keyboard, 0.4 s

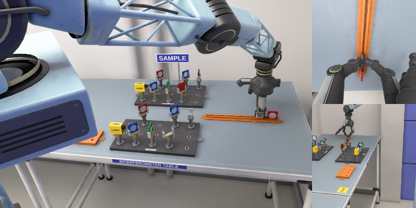R 384 685 1013, 2 100 7, 20 -7 98, 1, tips 0 -15 175, 30 123 158, 0 9 177, -30 123 159. Base. Camera 737, -5 52 85, 100 10 0

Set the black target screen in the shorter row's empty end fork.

> a1 r23 e1 x1 thumb 0 3 -2 index 0 -9 7 middle 0 -6 -2 ring 0 -9 7
